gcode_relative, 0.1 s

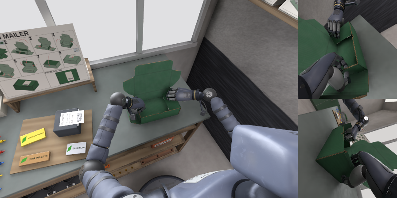R 589 -122 48, 58 30 -76, -1 93 37, 37, tips 16 22 123, 20 75 125, 4 75 125, -12 72 121, -27 74 110. L 544 99 30, 2 1 -100, -34 94 0, 0, tips 15 -37 105, 20 -51 108, 6 -45 63, -10 -43 56, -22 -42 50. Base. Camera 93 216 810, 55 -21 -81, -27 -96 7

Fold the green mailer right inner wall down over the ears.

T1 G91 G1 X-0.3 Y-1.1 Z-2.2 A-2.5 B-1.0 C-0.1 S30.5
T1 M100 (thumb) -0.1 1.6 0.3
T1 M100 (index) -0.1 -1.7 0.0
T1 M100 (middle) 0.0 -0.9 0.0
T2 G91 G1 X0.0 Y0.0 Z0.0 A0.0 B0.0 C0.0 S0.5
